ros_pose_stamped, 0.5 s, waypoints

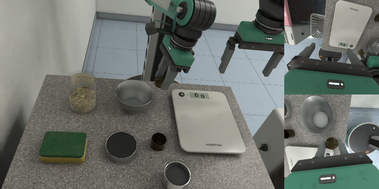R 553 -119 59, 5 -22 -97, -97 -22 0, 43. L 598 77 152, 0 0 -100, 0 -100 0, 110. Camera 1073 -247 504, -71 10 -70, 3 99 12
right_pose: {position: {x: 0.5526, y: -0.1194, z: 0.0587}, orientation: {x: 0.777, y: -0.619, z: 0.088, w: 0.069}}
right_gripper: {position: 0.0427}
left_pose: {position: {x: 0.5981, y: 0.0765, z: 0.1521}, orientation: {x: -1.000, y: 0.000, z: 0.001, w: 0.000}}
left_gripper: {position: 0.1100}

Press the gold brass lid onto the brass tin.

right_pose: {position: {x: 0.5811, y: -0.1238, z: 0.1088}, orientation: {x: 0.844, y: -0.517, z: 0.133, w: 0.061}}
right_gripper: {position: 0.0327}
left_pose: {position: {x: 0.5980, y: 0.0767, z: 0.1522}, orientation: {x: -1.000, y: 0.000, z: 0.001, w: 0.000}}
